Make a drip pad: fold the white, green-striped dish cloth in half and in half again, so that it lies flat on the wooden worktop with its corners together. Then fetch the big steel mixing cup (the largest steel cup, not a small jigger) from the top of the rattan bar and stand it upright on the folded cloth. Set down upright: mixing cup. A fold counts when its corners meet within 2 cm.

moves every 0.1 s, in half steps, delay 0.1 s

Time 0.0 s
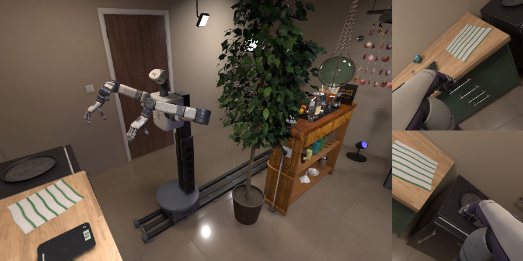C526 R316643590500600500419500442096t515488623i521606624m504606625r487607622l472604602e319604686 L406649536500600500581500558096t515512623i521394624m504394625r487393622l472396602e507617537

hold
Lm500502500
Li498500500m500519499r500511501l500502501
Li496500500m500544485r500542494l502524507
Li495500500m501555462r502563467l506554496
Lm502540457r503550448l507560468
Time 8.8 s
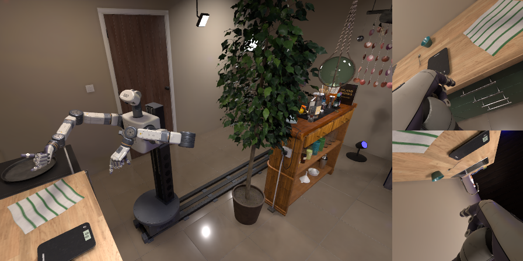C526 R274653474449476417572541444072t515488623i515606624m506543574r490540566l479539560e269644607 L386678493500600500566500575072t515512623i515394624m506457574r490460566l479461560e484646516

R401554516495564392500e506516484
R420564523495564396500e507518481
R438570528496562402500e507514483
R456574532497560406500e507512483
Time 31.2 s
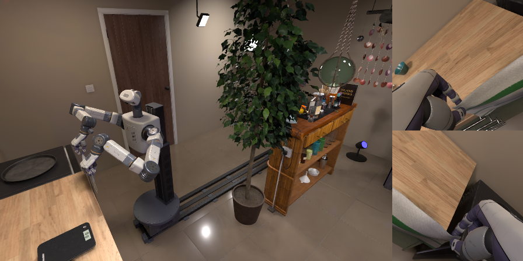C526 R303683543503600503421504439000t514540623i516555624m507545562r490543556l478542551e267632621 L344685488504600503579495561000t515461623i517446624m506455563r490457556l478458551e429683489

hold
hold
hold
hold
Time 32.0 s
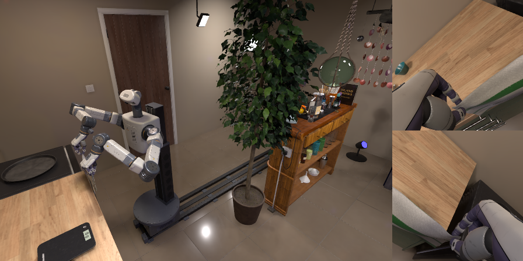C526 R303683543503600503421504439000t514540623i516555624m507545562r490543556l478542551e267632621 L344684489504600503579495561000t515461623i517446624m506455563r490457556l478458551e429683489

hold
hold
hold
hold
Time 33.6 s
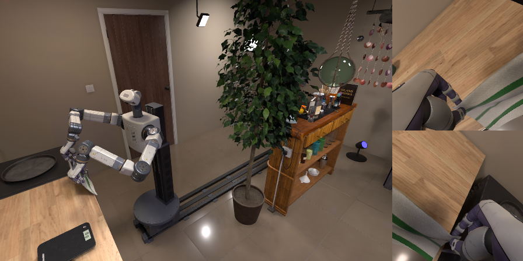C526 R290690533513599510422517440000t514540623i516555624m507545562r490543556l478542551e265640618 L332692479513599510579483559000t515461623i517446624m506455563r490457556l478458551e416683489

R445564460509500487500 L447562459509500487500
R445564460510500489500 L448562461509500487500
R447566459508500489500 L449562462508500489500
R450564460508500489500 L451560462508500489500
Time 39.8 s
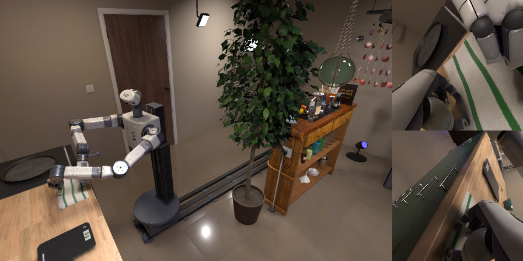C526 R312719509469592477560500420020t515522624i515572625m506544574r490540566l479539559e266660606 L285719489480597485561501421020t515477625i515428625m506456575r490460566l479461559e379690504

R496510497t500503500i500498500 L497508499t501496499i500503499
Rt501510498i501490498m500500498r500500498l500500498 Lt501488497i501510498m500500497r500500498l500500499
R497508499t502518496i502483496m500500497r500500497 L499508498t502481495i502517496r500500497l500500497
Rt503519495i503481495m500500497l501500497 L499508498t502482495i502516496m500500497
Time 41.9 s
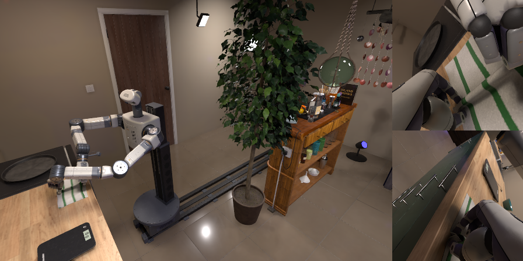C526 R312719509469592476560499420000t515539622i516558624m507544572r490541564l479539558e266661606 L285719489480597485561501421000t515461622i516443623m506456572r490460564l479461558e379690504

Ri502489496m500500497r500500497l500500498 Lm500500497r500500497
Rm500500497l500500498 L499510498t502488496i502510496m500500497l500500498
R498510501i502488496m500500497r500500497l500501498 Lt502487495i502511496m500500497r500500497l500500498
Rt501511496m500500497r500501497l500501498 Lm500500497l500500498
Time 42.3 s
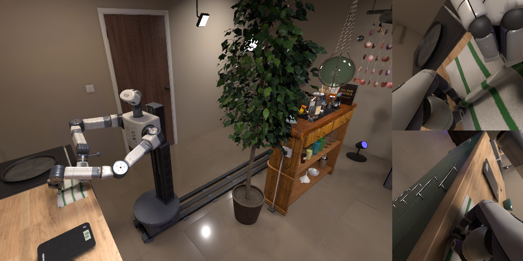C526 R312719509469592476560499420000t516542621i516557623m507544568r490541560l479540554e266661606 L285719489480597485561501421000t515460622i517445623m506456568r491460561l479460555e379690504

Ri502487495m500500497l500501498 Lt502486495m500500497r499499497l500499498
R497512499m500500497l500501498 Ll500499498
Rm500501498r499501498 Li501512495m500499498
R497512499503500501500 Lr500499499l500499499
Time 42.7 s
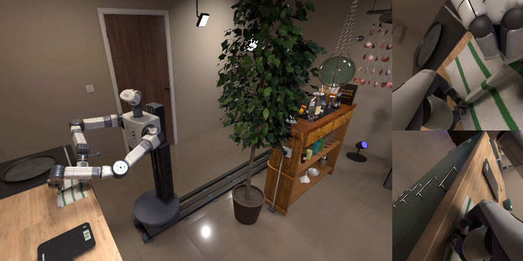C526 R312719509469592476560499420000t516542622i516557623m507544564r490542557l478542552e266661606 L285719489480597485561501421000t516460622i517444623m506456564r490459557l479459552e379690504

Rr499501499
Lt502486495r500498499
R499502498500500500500r500501500
R500498500t501507498i502491497m500500502r500500501l501499501
R502494504502500499500t500497501i500499500m500498504r500499504l501497503
R502494504t499490503i499505502m499499509r500498508l501498507
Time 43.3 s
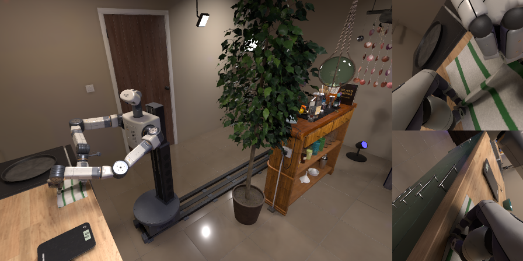C526 R312719509469592476560499420000t516542622i516557623m507545563r490543556l478542551e266661606 L285719489480597485561501421000t515460622i516444623m506455563r490457556l478458551e379690504

Rt499489503i498506502m499499505r500499505
R503500496t500491502m500500503l500500504
R503500492t500496500i500502500m500500502r500500502
R503502492t500499500r500499503l500500501
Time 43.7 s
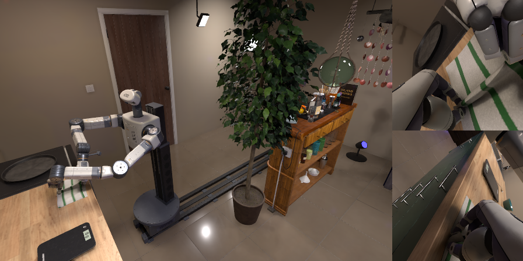C526 R313718510469592477560500420007t515531625i515563626m506543570r490541563l479539558e266660606 L285719489480597485561501421000t515460623i516444623m506455563r490457556l478458551e379690504

R500502496m500500502r500500502
Rm500500502r500500502
Rr500500501
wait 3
R496502497
hold
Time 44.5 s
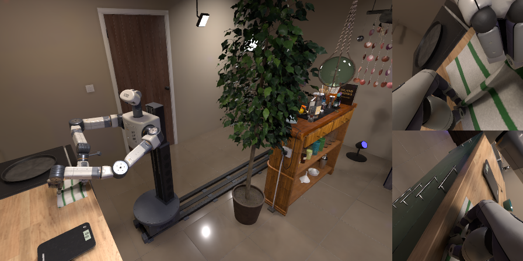C526 R313718509469592477560500420008t515530625i516563625m506543574r490540566l478539559e266660605 L285719489480597485561501421000t515460623i516444623m506455563r490457556l478458551e379690504

hold
hold
R498504496
R499506494
R499508494
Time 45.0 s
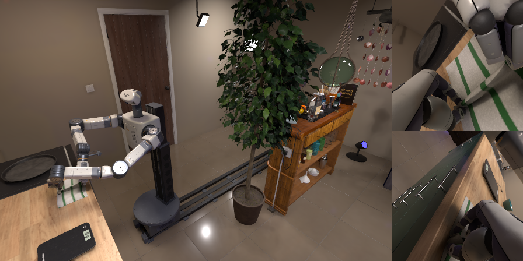C526 R313718509469592477560500420008t515530625i516563625m506543574r490540566l478539559e266660605 L285719489480597485561501421000t515460623i516444623m506455563r490457556l478458551e379690504

R497510495
R496510497
R496512497 Li502513495
R496510497t501504499i500498499
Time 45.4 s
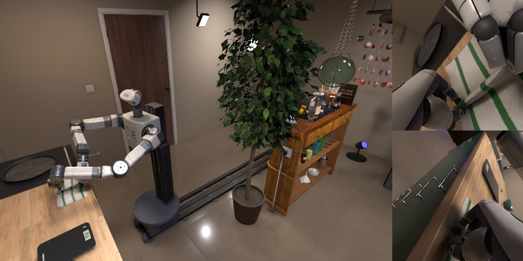C526 R313719508469592476560500420008t514530625i516563625m506543574r490540566l478539559e267661605 L285719489480597485561501421000t515460623i516444623m506455563r490457556l478458551e379690504

Rt501512497i501490497m500500498r500500498l501500499
Rt503519494i503484495m500500497r500500497l501500497 Lt502485494
Rt503519493i503484494m500500497r500500497
Rt502513495i502489496m500500497r500500497l501500497
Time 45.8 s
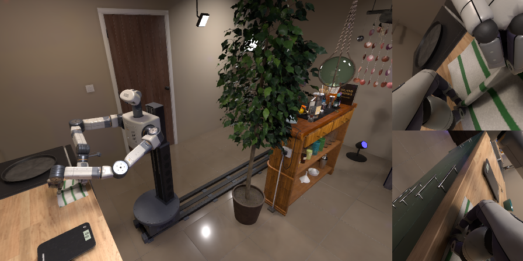C526 R313719508469592476560500420000t515539622i517555623m507543571r490540564l479540557e267661605 L285719489480597485561501421000t515460623i516444623m506455563r490457556l478458551e379690504

R497508499m500500497r500500497
R497510499m500500497r500500497l500500498
Rt502513495i502488495m500500497r500500497l500500498
Rt502514495m500500497l500500498
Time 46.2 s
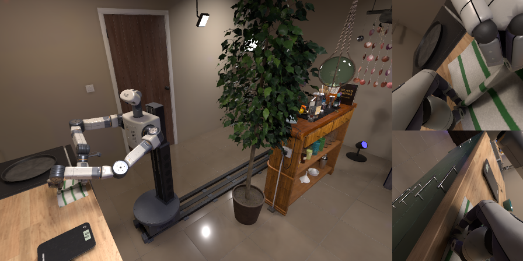C526 R313719508469592476560499420000t515540622i517555623m507543568r490540561l479540555e267661605 L285719489480597485561501421000t515460623i516444623m506455563r490457556l478458551e379690504

Rm500500497r500501497l500501498
Rm500500497l500501498
Rm500501498
Rr500501499l500501499
Rm500501499
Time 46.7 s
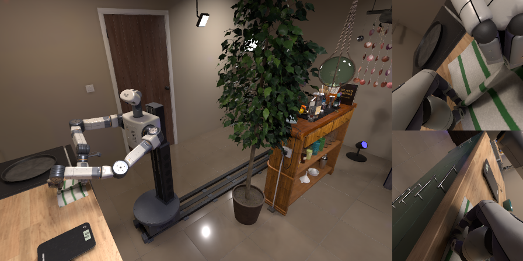C526 R313719508469592476560499420000t515540622i517555623m507544563r490541557l478541551e267661605 L285719489480597485561501421000t515460623i516444623m506455563r490457556l478458551e379690504

Rm500501499r500501499
Rr499501499
hold
R497508499r500501499 L499508498
R497498499 L501494497
R495484498 L505474496
R496460497i502487495 L509446491t502488496i502511496
R500440496t501508497i500492498 L514424487t502494498i501505498
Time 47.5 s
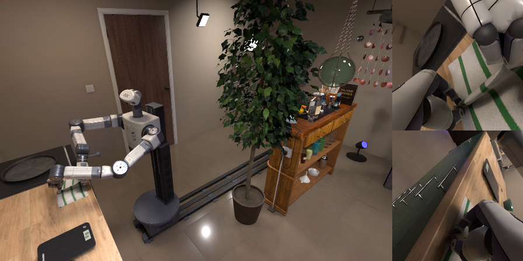C526 R312718508469592477560500420000t515540622i517555623m507545563r490543556l478541551e267661605 L285717489480597485561500421000t514459622i516444623m506455563r490457556l478458551e379690504

R514426487t501503499i500497499 L523414478497500499500t501496499i500503499
R526422472497500499500t501504499i500497499 L531416467
R538422455t501505499e533458462 L537422456498500496500
R545428445496500497500e540462454 L542430449498500496500
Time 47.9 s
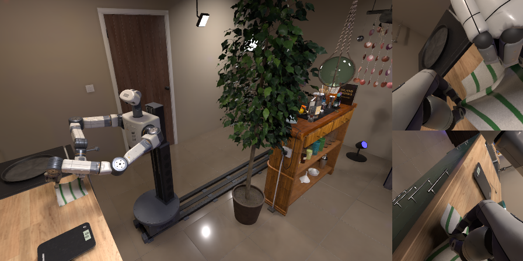C526 R314705505470592476560499420000t515539623i517555623m507545562r490543556l478541551e268655603 L289702485481597484561499421000t515459623i516444624m506455563r490457556l478458551e380682502

R549434441496500495500e545470450 L545436445496500495500
R550442443493500495500e541480456 L547440444493500495500
R547452446490500494500 L544450448490500494500
R542460453490500494500 L541462452490500494500
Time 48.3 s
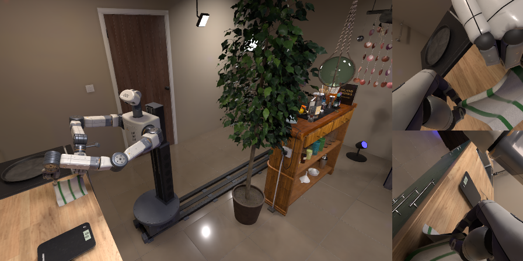C526 R324692494472592474560495420000t515540623i517555624m507545562r490543556l478541551e277649594 L298689474483597482561496421000t514459623i516444624m506455563r490457556l478458551e381671499

R533474462493500495500 L532474460493500495500
R526482470494500496500 L524480471496500495500
R514492482 L513490485496500497500
R504496494497500499500
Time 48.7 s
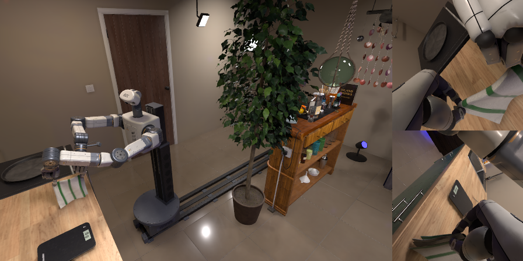C526 R331686486475592469560489421000t515540623i517555624m507545562r490543556l478541551e282648588 L305683466487597477561490421000t514459623i516444624m506455563r490457556l478458551e383664499

hold
L500502500
hold
hold
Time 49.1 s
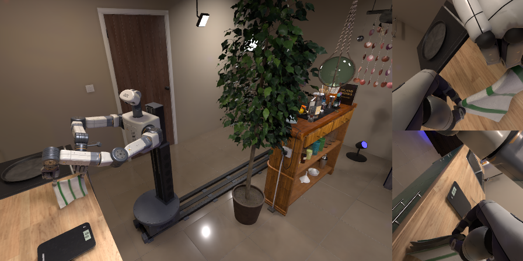C526 R331685485476592468560488421000t515540623i517555624m507545562r490543556l478541551e283648588 L305682465487596476561489421000t514459623i516444624m506455563r490457556l478458551e383664499

hold
R503500501
hold
hold
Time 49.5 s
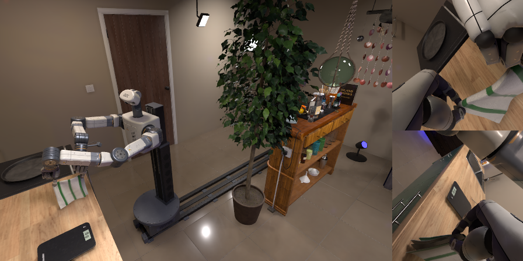C526 R331685485476592468560488421000t515540623i517555624m507545562r490543556l478541551e283648588 L305683465487596476561489421000t514459623i516444624m506455563r490457556l478458551e383664499

R500500500
hold
hold
hold
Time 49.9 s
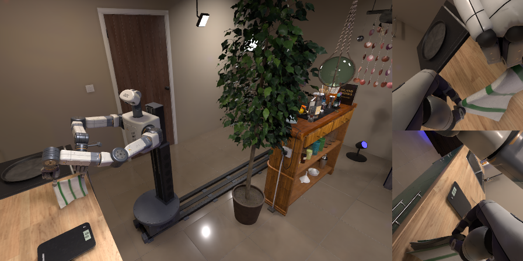C526 R332685485476592468560488421000t515540623i517555624m507545562r490543556l478541551e283648587 L305683465487596476561489421000t514459623i516444624m506455563r490457556l478458551e383664499

hold
hold
hold
hold
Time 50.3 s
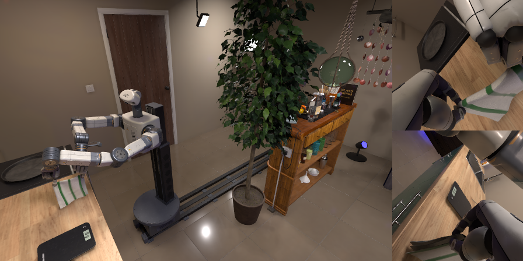C526 R332685485476592468560488421000t515540623i517555624m507545562r490543556l478541551e283648588 L305683465487596476561489421000t514459623i516444624m506455563r490457556l478458551e383664499

hold
hold
hold
hold
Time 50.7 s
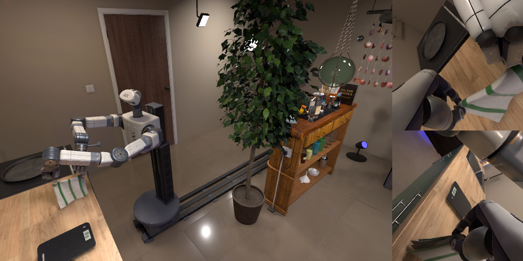C526 R332685485476592468560488421000t515540623i517555624m507545562r490543556l478541551e283648588 L305683465487596476561489421000t514459623i516444624m506455563r490457556l478458551e383664499

hold
hold
R492502511496500497500 L492504511496500497500
R484506523493500495500 L484508523493500495500
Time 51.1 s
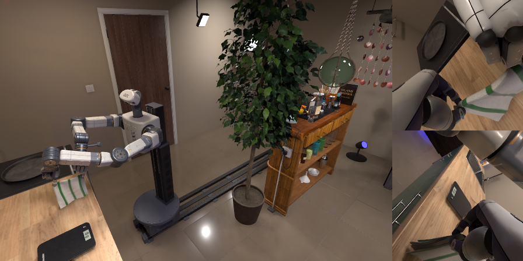C526 R332685485476592468560488421000t515540623i517555624m507545562r490543556l478541551e283648588 L305683465487596476561489421000t514459623i516444624m506455563r490457556l478458551e383664499

R471512536488500493500 L474512539489502492500
R463516544486500489500e445520557 L466516549487500491500
R459522553485500487500 L459522557484500490500
R457528558484500485500 L454530562483500488500
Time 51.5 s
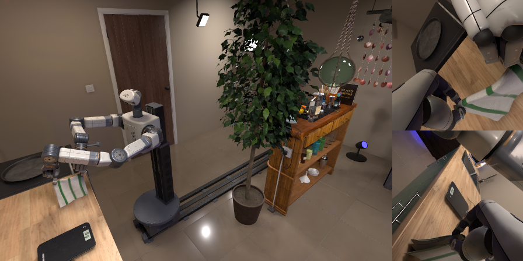C526 R328687490479590463559482422000t515540623i517555624m507545562r490543556l478541551e275651595 L302684470491595472560482422000t514459623i516444624m506455563r490457556l478458551e381666500

R454536562482500486500 L451536565482500486500e469506519
R452540563483500488500 L450542566482500486500
R453546560485500487500 L450546566485500487500
R457548558486500489500 L452552563486500489500
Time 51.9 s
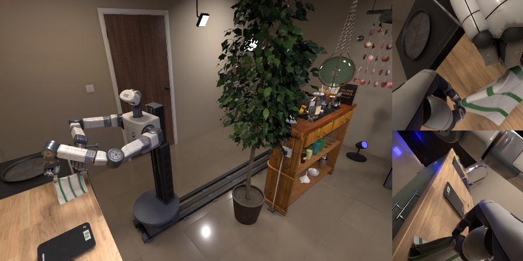C526 R319693502488587451557466425000t515540623i517555624m507545562r490543556l478541551e263660611 L292691483500591459557467425000t514459623i516444624m506455563r490457556l478458551e375668503

R456552556486500489500 L455554559487500491500
R458554556486500489500 L457558558487500491500
R456556556488500488500 L455558559487500491500
R458554556489500490500 L455558559487500491500e455504541
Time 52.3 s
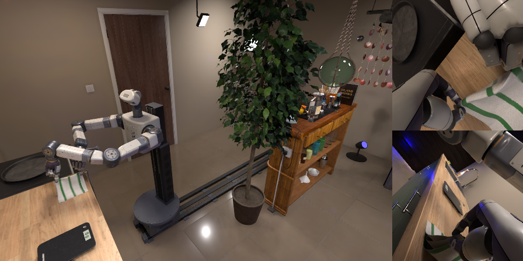C526 R311703513494582443554454429000t515540623i517555624m507545562r490543556l478541551e257673628 L284701495506587451555456429000t514459623i516444624m506455563r490457556l478458551e367672510

R456550556489500492500 L455554559489502490500e460494546
R459544553489500492500 L459548557489500492500e460486546
R465532548490500494500 L463536549493500495500e465484543
R473520535 L473524535494500496500t502495498i501505499e474484534
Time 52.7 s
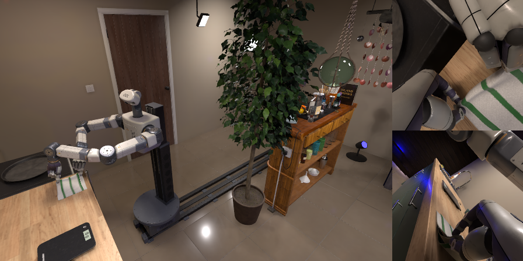C526 R303712522499578438551447432000t515540623i517555624m507545562r490543556l478541551e256681644 L276711505511582444551447432000t514459623i516444624m506455563r490457556l478458551e359672519

R484510519 L484512519t501496499i500504499e485488520
R495502504
Lt501495499
L502500499
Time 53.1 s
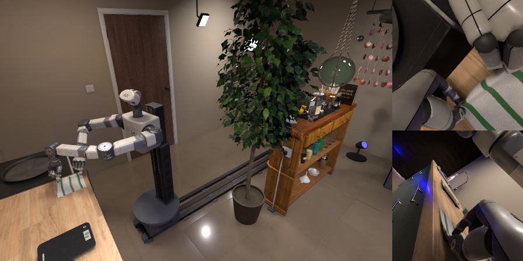C526 R299715528500576435550443434000t515540623i517555624m507545562r490543556l478541551e256681651 L271715511513580441550444434000t515460623i516444624m506455563r490457556l478458551e355669524

R500498500499500498500 Li501505499
hold
Lt501495498
Lt501494498
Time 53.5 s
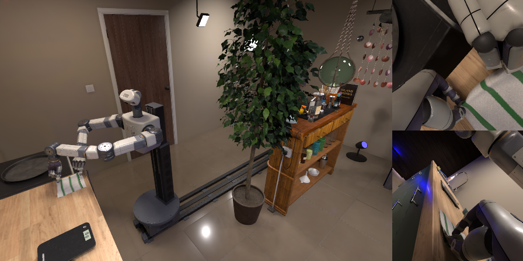C526 R299715528501576435549443434000t515540623i517555624m507545562r490543556l478541551e256681651 L272715511513580441550444434000t515460623i517444624m506455563r490457556l478458551e355669523

Rt501503499i500497499m500500501r500500501 Lt501495499i500504499m500500501
Rt501497500i500502500m500500503r500500503l501498502 Lt501502500i500499500m500501505r500501502l501501503
Rt501491501i499508501m500500506r500498508l501498505 Lt501509501i499493501m500501510r500502507l501502507
Rt500489502i498510502m500499506r500498505l501498507 Lt501512501i499491501m500500506r500502505l500502505
Rt500491501r500499503l500499506 Lt500510501m500500503
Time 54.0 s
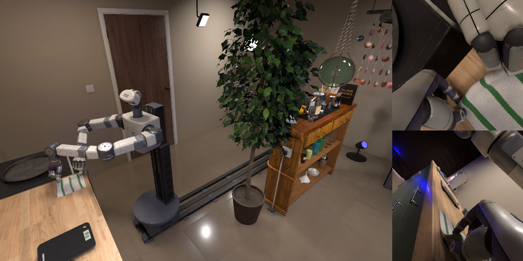C526 R299715528501576435549443434000t515537623i516558624m507545566r490542559l479540553e256681651 L272715511513580441550444434000t515462624i516442625m506457568r490459559l479460554e355669523

Rm499500503r500500502 Lm500500502r500500502l500500502
Lr500500502
Rm500500502r500500502 Lm500500502r500500502
R493498508t499494500i500506500m500500502r500500502 L495496504t500506500i500494500m500500502r500500502l501500501
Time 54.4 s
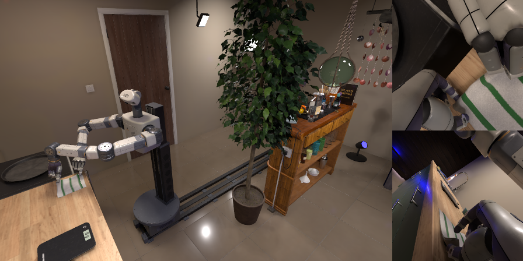C526 R299715528501576435549443434012t515528624i515566626m506544571r490541564l479539559e256681651 L272715511513580441550444434011t515472625i515435626m507457573r490459563l478461558e355669523

R482492522501500502500m500500502 L487490515503500501500r500500502e491486513
R474478534504500505500t500495500m500500502 L481476525504500505500
R475464536508500507500 L480462527508500507500l500500501
R483452526514500511500m500499501e496438515 L484452519514500511500e504462498
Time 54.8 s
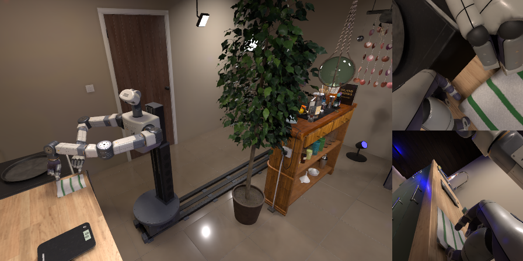C526 R295712533499577436550445434020t515522624i515571626m506544573r490541565l479539559e255675654 L269712514512581443551446433020t515478625i515429626m507457574r490459565l479461559e354667525

R494448510521500516500e508356480 L494446505521500516500e517456476
R503452501524498517500e518332463 L500448496522498518500e527466465
R496450497524500517500e528324460 L505456496520500515500e527480467
R494454501518502514500e526376476 L505470496514500511500e517486481
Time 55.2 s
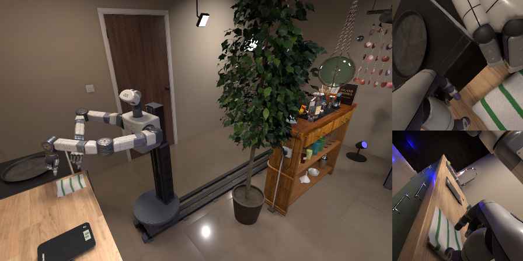C526 R294705535493583445555457429020t515522624i515572626m506543574r490541565l479539559e256657653 L267703516503589454556460427020t515478625i515429626m507457574r490459566l479461560e356660522

R497476504510502506500e515446490 L502484499
L497498504503500501500
L496502502
hold
